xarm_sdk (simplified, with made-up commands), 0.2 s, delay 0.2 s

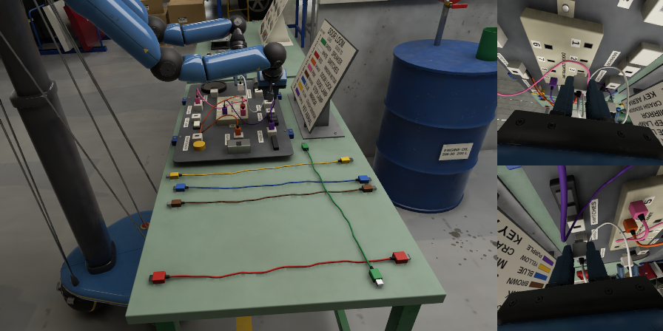R 651 -129 122, 15 56 -82, -97 26 0, 23. L 586 31 124, -15 -56 -82, 96 -26 0, 23. Base. Camera 231 -1252 634, 23 79 -56, 95 -30 -4
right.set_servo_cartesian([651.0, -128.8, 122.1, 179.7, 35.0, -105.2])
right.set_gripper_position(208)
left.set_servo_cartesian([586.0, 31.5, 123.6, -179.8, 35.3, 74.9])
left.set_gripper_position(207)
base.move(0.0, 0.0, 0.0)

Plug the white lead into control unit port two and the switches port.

right.set_servo_cartesian([656.0, -120.8, 90.6, 179.8, 35.0, -105.3])
right.set_gripper_position(0)
left.set_servo_cartesian([587.3, 19.5, 89.9, -179.8, 35.0, 75.0])
left.set_gripper_position(0)
base.move(0.0, 0.1, 0.0)
